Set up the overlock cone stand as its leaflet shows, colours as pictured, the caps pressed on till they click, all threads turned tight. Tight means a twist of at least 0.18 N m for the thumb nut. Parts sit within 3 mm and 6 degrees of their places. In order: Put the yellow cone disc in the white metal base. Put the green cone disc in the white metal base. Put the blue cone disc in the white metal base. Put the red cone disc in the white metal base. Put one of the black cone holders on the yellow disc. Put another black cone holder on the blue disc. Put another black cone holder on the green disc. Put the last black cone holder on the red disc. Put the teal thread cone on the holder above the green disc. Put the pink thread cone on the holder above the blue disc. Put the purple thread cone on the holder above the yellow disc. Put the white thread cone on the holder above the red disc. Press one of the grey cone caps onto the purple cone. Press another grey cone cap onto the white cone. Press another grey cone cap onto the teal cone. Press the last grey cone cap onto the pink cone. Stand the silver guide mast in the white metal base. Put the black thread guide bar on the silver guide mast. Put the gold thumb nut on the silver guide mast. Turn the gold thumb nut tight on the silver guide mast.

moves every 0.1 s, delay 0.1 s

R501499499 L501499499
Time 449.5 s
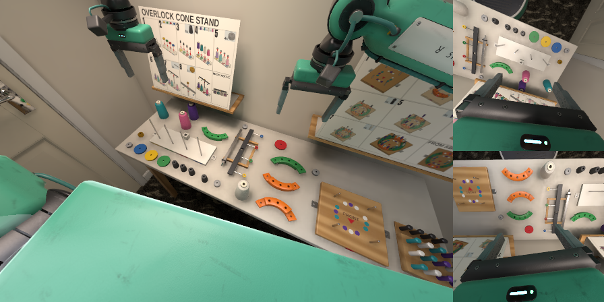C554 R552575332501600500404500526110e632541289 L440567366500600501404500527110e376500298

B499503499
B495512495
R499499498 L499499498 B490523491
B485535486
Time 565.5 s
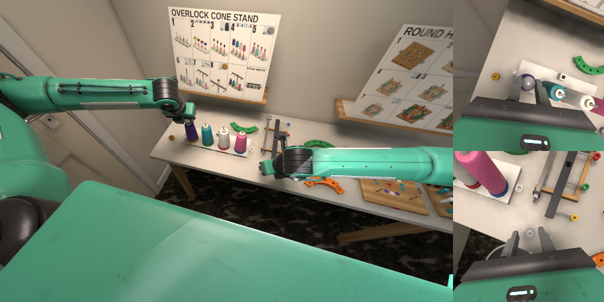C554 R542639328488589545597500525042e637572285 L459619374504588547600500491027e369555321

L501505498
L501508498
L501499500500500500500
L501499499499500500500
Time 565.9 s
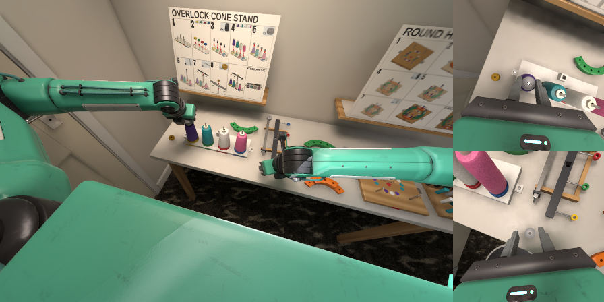C554 R542639329488589545597500525042e637572286 L459619374504588548600500491027e369556321

hold
hold
hold
hold
R500507499 L501499499500500500515
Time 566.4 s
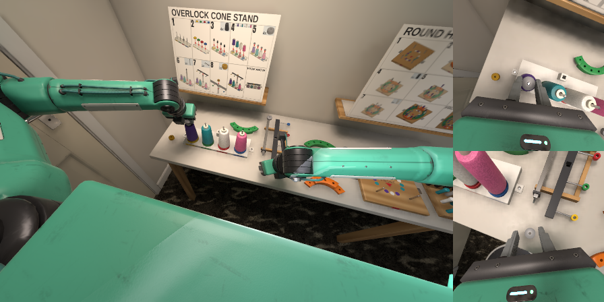C554 R542639329488589545597500525042e637572285 L459619374504588547600500491027e369556321

R499515499
R499520498
R500519498
R500515498
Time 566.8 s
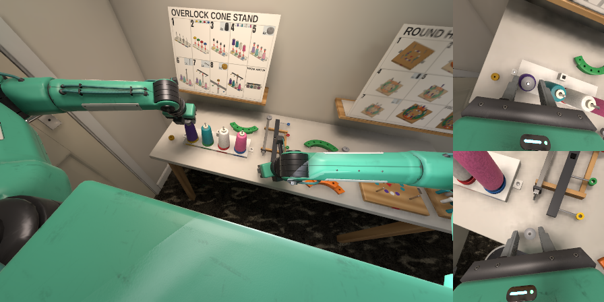C554 R541647328488589545597500525042e636577285 L459619374504588547600500491042e369556321

R500509499500500500460
R500504499500500500460
R501501499500500500470
R501500499
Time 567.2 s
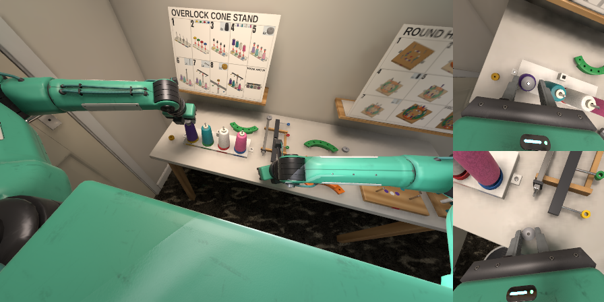C554 R541649328488589545597500525028e636579285 L459619374504588547600500491042e369556321

Re498497502
hold
hold
R500492499 L501491499
R500483500 L501484501
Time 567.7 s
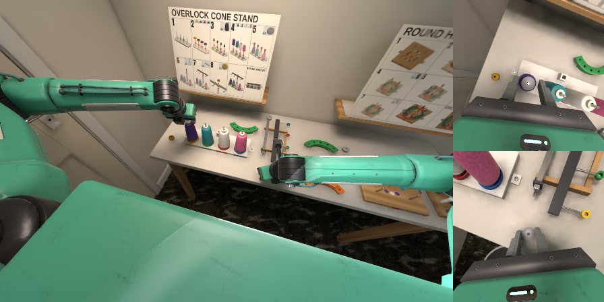C554 R541649328488589545597500525028e636577285 L459619374504588547600500491042e369555321

R496471502501501500500 L502480511
R490464506500502500500e493480512 L503481523
R478462515500505500500e480478525 L504482532
R467463522500507500500e465480535 L503484533
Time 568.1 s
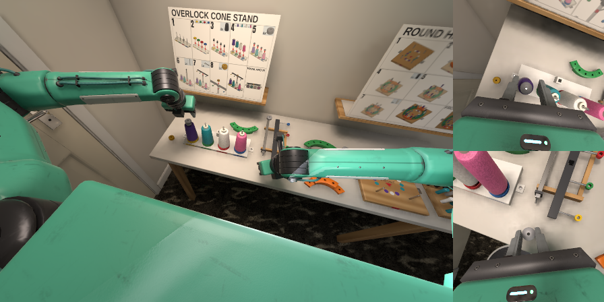C554 R538637331489589545597500523028e632570291 L460611381504588547600500491042e372553324

R460464526500509500500e457484538 L502488526
R457464527500509500500e454484536 L502490518500500499500
R457465528501510500500e452483533 L502493509
R457466528501510500500
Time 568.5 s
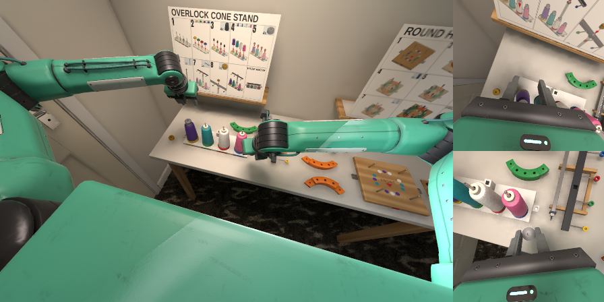C554 R522622341495589546599500510028e613563305 L461607391505588546600499491042e375551326

R457466527500509500500
R459467528500509500500
R465477528501508500500
R473489528501507500500
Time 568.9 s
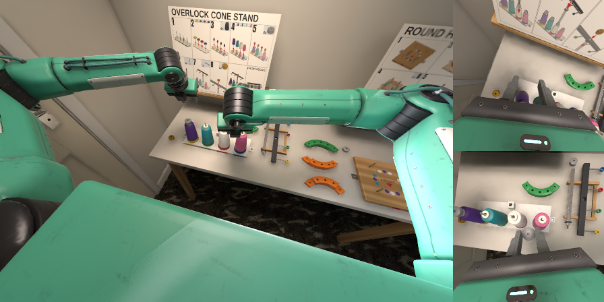C554 R504608354502589546600500496028e592556315 L461606391505588547600499491042e375551326

R485502523
R496510517501502501500
R502510508
R502505502
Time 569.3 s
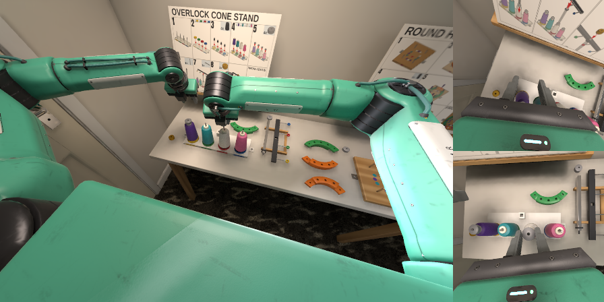C554 R498610363504589546600500491028e587558316 L461606391505588547600499491042e375551326

hold
R500501498
hold
hold
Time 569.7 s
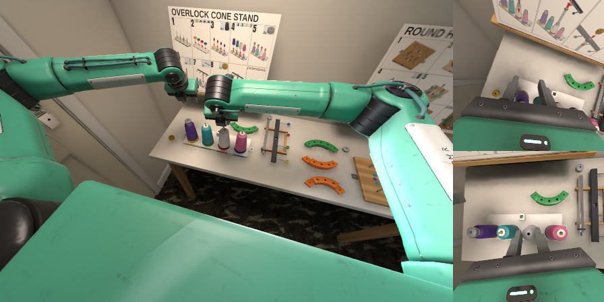C554 R498611363504588547600500491028e587559316 L461606391505588547600499491042e375551326

hold
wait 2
R501498499
hold
hold
